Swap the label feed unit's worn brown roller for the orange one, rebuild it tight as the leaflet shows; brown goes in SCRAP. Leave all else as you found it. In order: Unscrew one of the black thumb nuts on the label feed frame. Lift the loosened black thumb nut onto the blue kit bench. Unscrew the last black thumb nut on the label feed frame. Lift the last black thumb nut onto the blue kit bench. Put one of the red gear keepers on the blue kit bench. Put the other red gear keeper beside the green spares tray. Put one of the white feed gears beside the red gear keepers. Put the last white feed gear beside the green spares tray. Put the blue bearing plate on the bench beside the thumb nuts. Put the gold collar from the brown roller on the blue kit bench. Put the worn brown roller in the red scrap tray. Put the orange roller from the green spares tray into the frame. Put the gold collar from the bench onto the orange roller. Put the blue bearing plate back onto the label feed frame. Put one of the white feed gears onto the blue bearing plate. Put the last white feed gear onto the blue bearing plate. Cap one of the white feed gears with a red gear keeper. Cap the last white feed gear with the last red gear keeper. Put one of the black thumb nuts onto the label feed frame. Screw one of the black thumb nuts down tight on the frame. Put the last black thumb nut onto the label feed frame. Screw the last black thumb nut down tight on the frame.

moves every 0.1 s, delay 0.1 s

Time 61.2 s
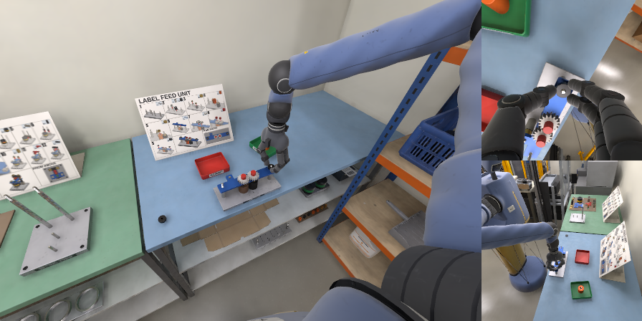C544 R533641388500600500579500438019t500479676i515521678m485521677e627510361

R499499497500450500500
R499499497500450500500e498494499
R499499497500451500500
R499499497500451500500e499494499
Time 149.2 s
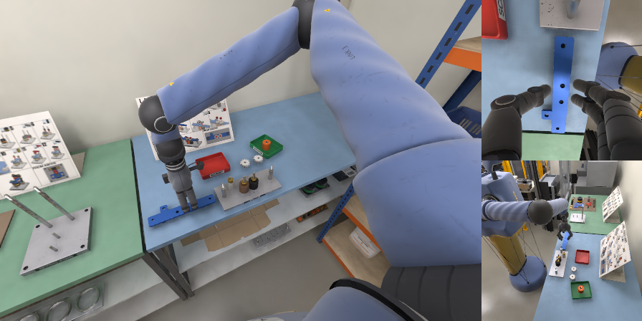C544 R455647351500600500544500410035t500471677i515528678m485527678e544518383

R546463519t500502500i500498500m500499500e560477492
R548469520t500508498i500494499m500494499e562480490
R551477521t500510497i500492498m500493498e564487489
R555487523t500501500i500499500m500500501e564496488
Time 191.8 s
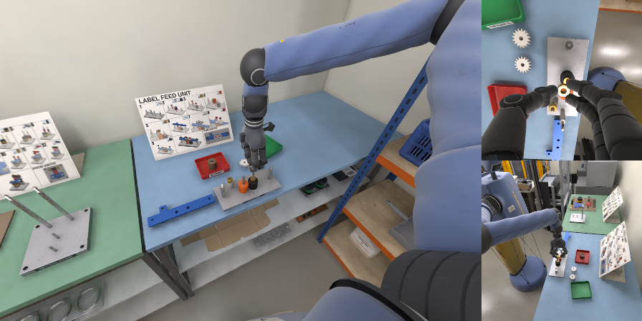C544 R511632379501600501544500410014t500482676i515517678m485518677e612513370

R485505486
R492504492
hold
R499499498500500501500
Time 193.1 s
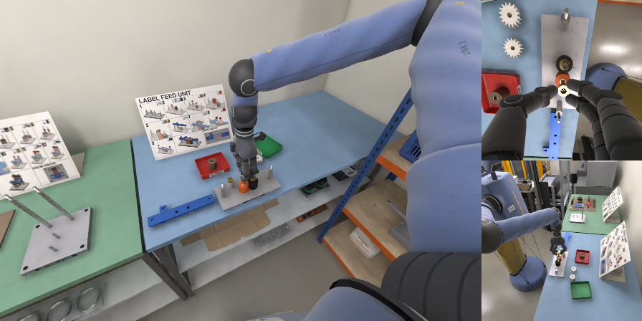C544 R505637373500600500544500410014t500482676i515517678m485518677e606515373

R499500498t500501500m500498500
Rt500499500
hold
R500501499t500501500
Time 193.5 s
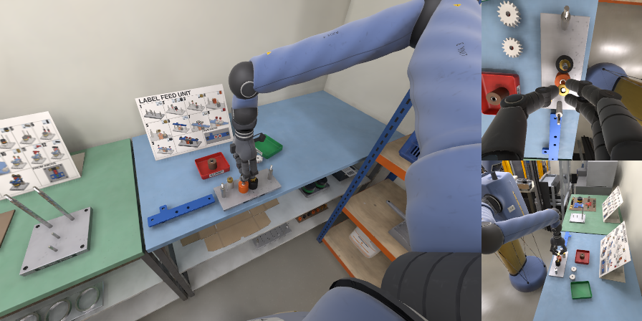C544 R505638373500600500544500410010t500484675i515516677m485516677e606515373

R500509499t500501500m500499500
R499518499
R499522499t500499500e497514505
R499520499t500500501e498511504
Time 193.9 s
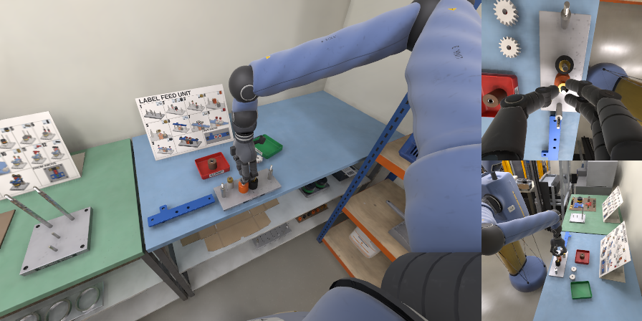C544 R505642373500600500544500410009t500484675i515515677m485516677e605518375

R499511499
Rt500498501i500502501m500501501
Rt500502499i500499500m500498500
R500501499t500503498m500497499
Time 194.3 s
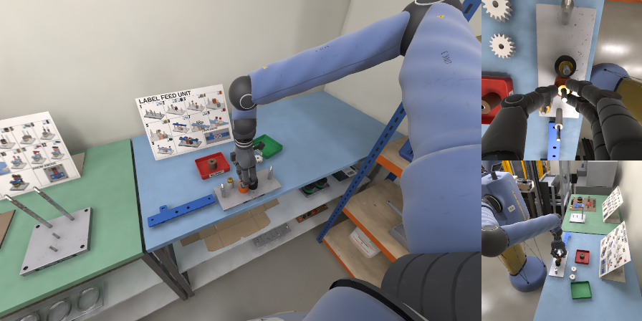C544 R505647373500600500544500410011t500482676i515516677m485516678e604520376

Rt500503499m500497499
Rt500501500i500499500m500499500
R500499499t500499501i500501500m500501500
R500498499t500497500i500502500m500503500
R500496499t500496500i500504500m500504500
R500487499t500495500i500505500m500505500
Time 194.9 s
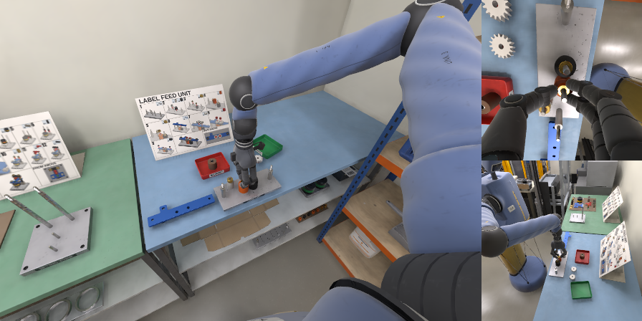C544 R505647373500600500544500410014t500481676i515517677m485518678e604521376

R499477499t500494500i500506500m500506500
R499469498
R499468498t500497500i500503500
R499479498
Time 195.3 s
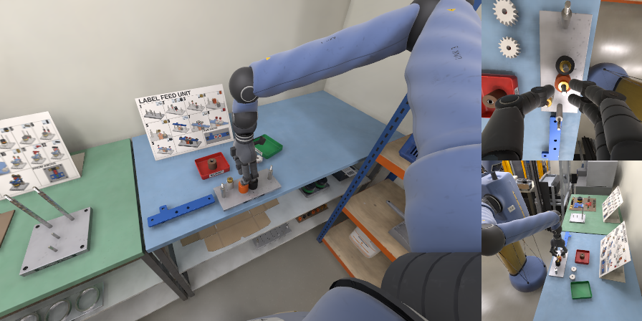C544 R505639373499600500544500410026t500475676i515523677m485524678e606516374

R499492499
hold
hold
R489494494t500495500i500506500m500505500e490495502
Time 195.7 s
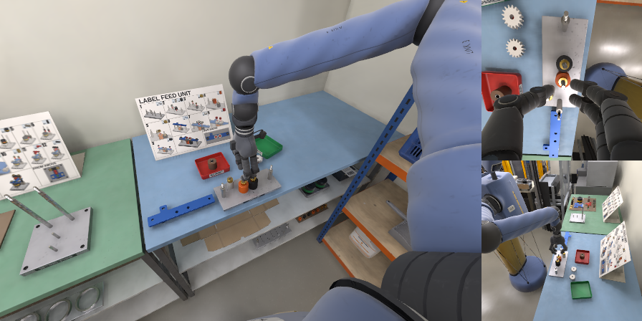C544 R505634373500600500544500410029t500474676i515524677m485525678e607514373

R477491489t500487500i500514500m500513500e478490505
R462492483t500487500
R453497479m500509500
R446500476
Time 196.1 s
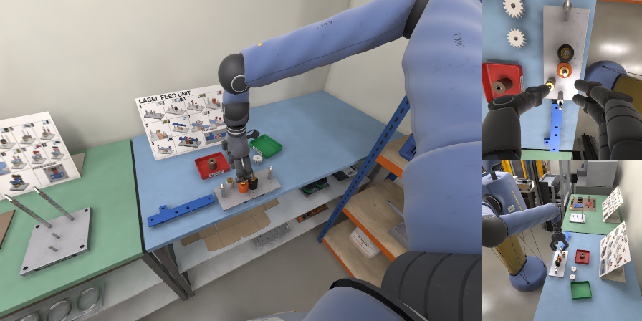C544 R496632369500600500544500410049t500464676i515534678m485535678e597510375

R444503475e441501513
R444509475e440505512
R445517475e440511511
R447524476e442518510
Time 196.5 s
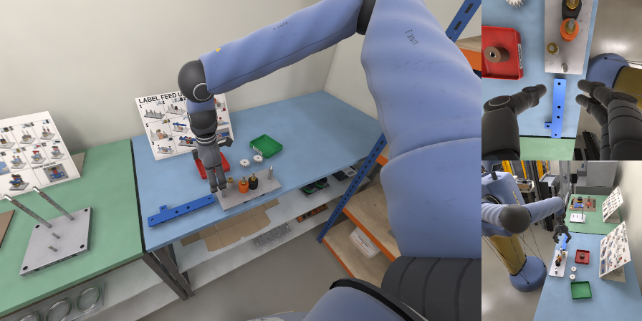C544 R474634359501600500544500410056t500460676i515538678m485538678e572510380

R450527477e443522507
R456526480e451522505
R463522483500501501500e461520503
R473516487
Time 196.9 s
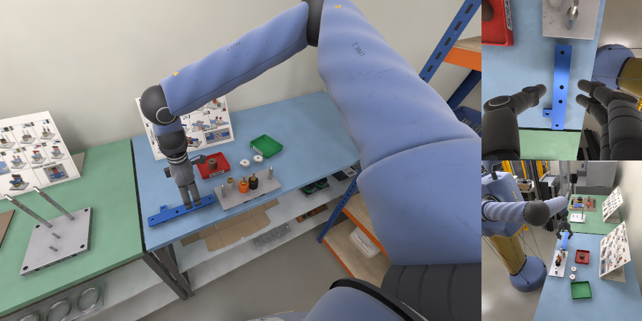C544 R454645350501600500544499410056t500460676i515538678m485538678e546518383

R482511490
R491504495
R496501498
R499499499
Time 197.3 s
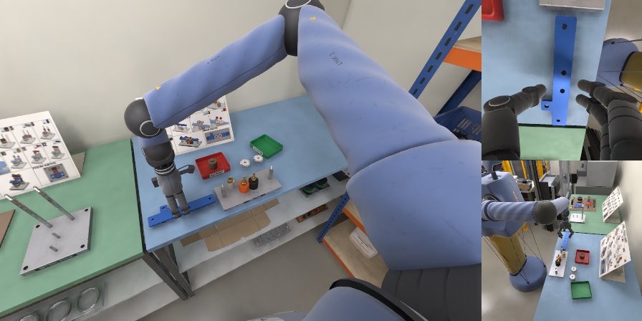C544 R445650346500600500543500410056t500460676i515538678m485538678e537522383

hold
hold
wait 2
R500510499
R500520499
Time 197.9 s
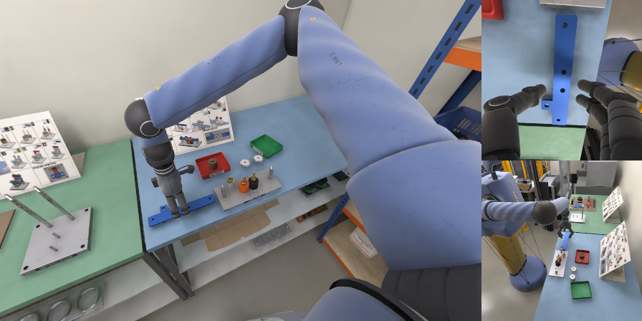C544 R445651347500600500543500410056t500460676i515538678m485538678e537522383

R500523499
R500518500
R500510499
hold
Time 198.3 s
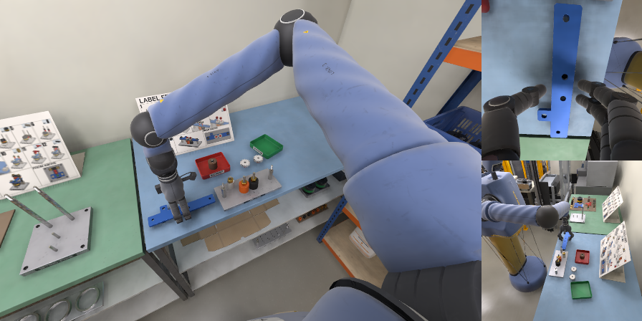C544 R445660347500600500543500410056t500460676i515538678m485538678e536529384

hold
hold
Rt500504500i500497500m500496500
R499500499t500512500i500489500m500488500
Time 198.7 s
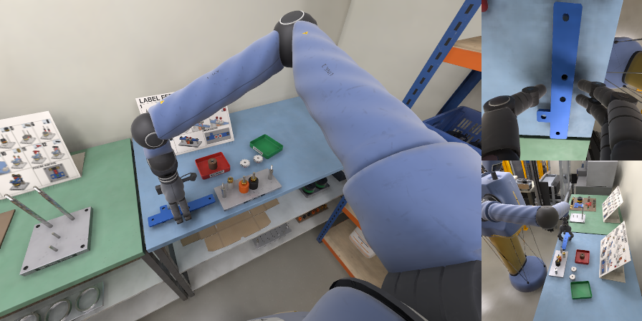C544 R445660347500600500543500410056t500460676i515538678m485538678e535529384

hold
Rt500503500i500498500m500499500
Rt500503499i500498500m500498499
Rt500507497i500495498m500494498
Rt500514496i500489498m500488498
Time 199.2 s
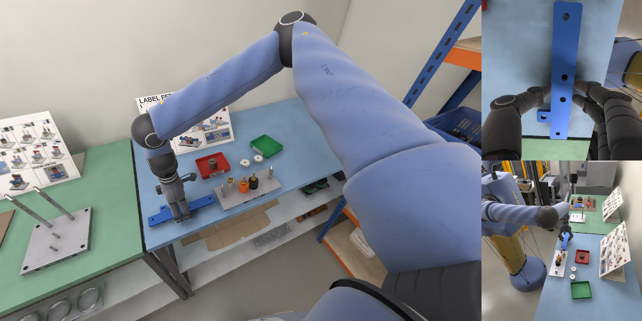C544 R445660347500600500543500410037t500470676i515530678m485530678e535529384

Rm500489498
hold
R500499499
R500500499
hold
hold
R499500499
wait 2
R500488499e501490498
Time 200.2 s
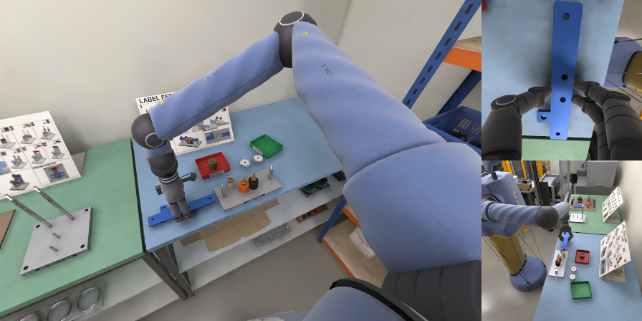C544 R445660347500600500543500410035t500471676i515529678m485528678e535530384

R500475499
R502460500
R506452501
R516449507
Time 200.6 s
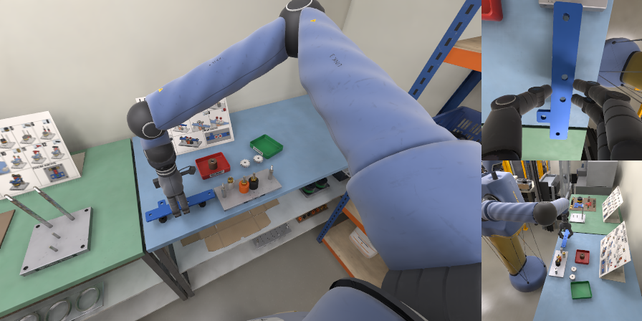C544 R446649347500600500543500410035t500471676i515529678m485528678e538523383

R527454511e539469494
R541469517e550478495
R549483521
R554493523
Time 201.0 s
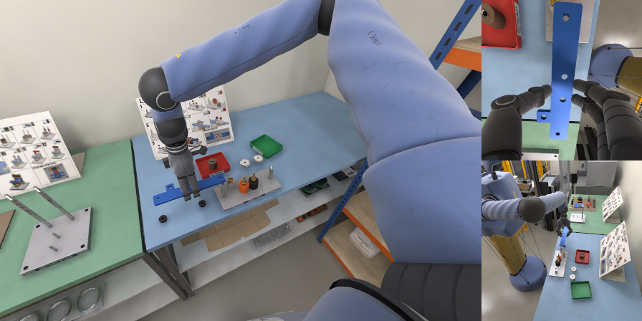C544 R459633353499600500543501410035t500471676i515529678m485528678e554510381

R554496522500499499500e561501495
R554497522e560501492
R553496521e559502489
R553497522e559504487
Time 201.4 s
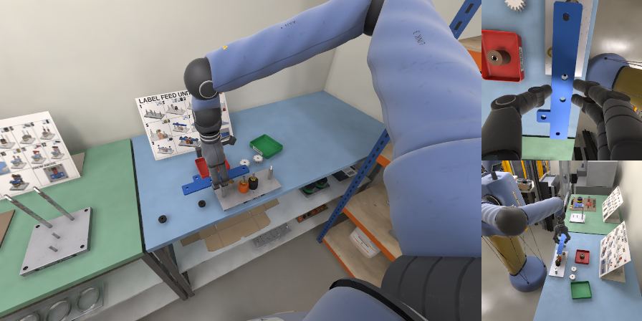C544 R482632363499600500544500410035t500471676i515529678m485528678e579510379

R552499521e556507486
R545502519e548508487
R536506515e537509489
R524508510e524509493
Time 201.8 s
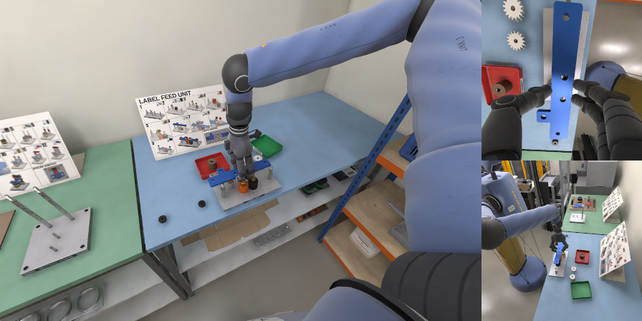C544 R502633372499600500544500410035t500471676i515529678m485528678e602512374

R515508505e515509496
R507505502e508505498
Re504502499
hold
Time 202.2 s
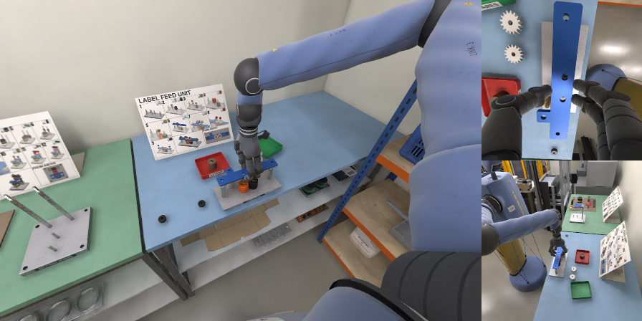C544 R508636375500600500544500410035t500471676i515529678m485528678e609515372

hold
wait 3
R499502498500500499500
R498506497
R498507497500500499500
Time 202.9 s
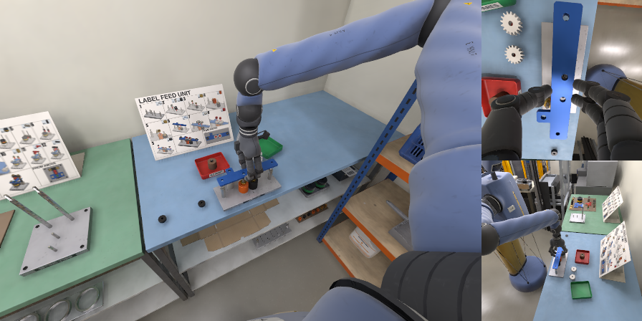C544 R508637375500600500544500410035t500471676i515529678m485528678e609515372

R499505498
R499502499
R499500499
hold
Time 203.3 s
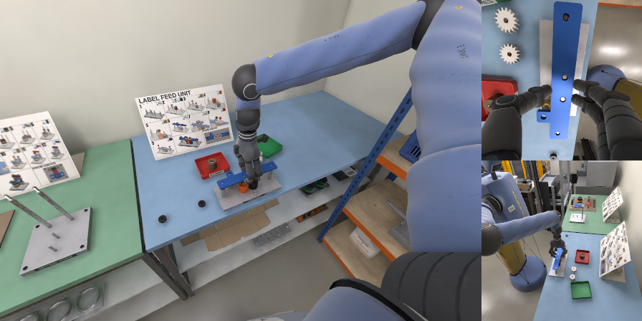C544 R508640374501600500544499410035t500471676i515529678m485528678e607516373

hold
R500504499
R500509499
R500512498
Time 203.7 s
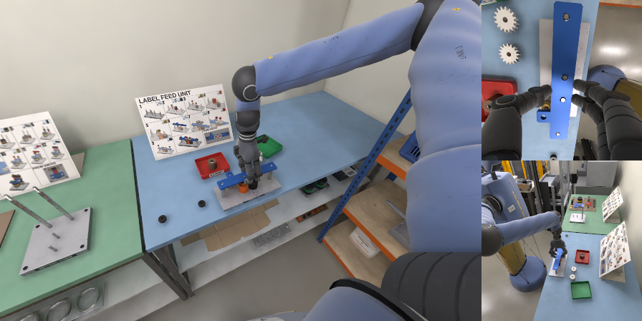C544 R508642374501600500544499410035t500471676i515529678m485528678e607517373

R499510498
R499506499
R499501499
hold
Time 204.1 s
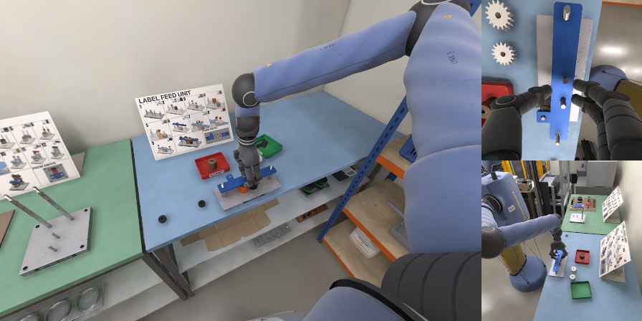C544 R508646374501600500544499410035t500471676i515529678m485528678e606520374

hold
Rt500509498i500493498m500492498
Rt500503499i500497499m500497499
R499497499t500499500i500501500m500501500
R499495499t500498500i500502500m500502500
R499487499t500497500i500504500m500503500
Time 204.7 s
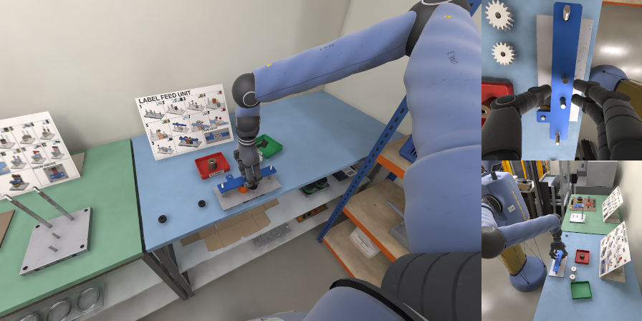C544 R508646374501600500544499410037t500470676i515529678m485529678e607520374

R500477499t500496500i500504500m500504500
R499466503t500492500i500508500m500508500e506481492
R499460509i500506500e505474490
R497466526e499468490
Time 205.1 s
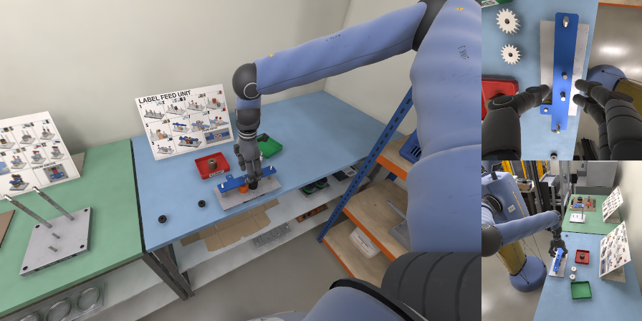C544 R508637375501600500544500410046t500465676i515534678m485534678e608515372

R497479544500500500500t500498500e495477494
R496492554e492492501
R497502554e491505506
R498521544e489514510
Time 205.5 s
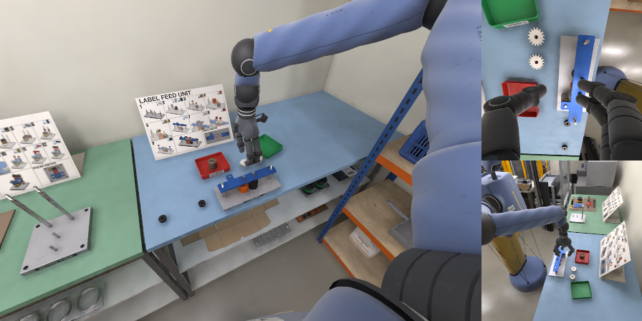C544 R507628391501600499544499410055t500461676i515538678m485538678e606506371

R498537532501500500500e490526513
R498541523e494535514
R499536517e496531511
R499526511e497520507
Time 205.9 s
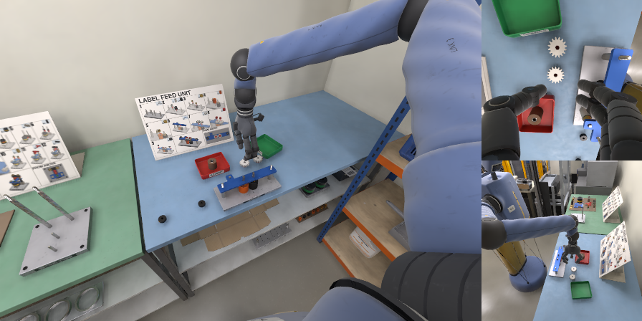C544 R506640407501600499544499410055t500461676i515538678m485538678e601515375

R499517507e499512504
R499508503
hold
hold
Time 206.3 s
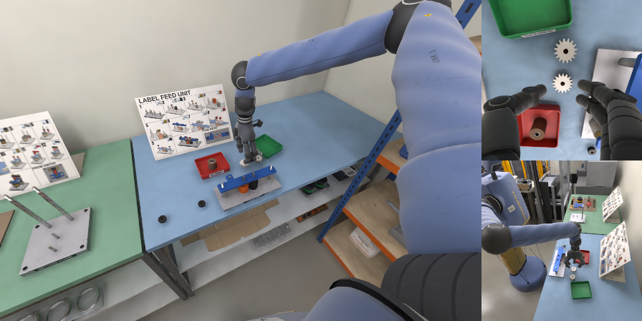C544 R506648411501600499544499410055t500461676i515538678m485538678e599520377

hold
hold
hold
hold
R499509498
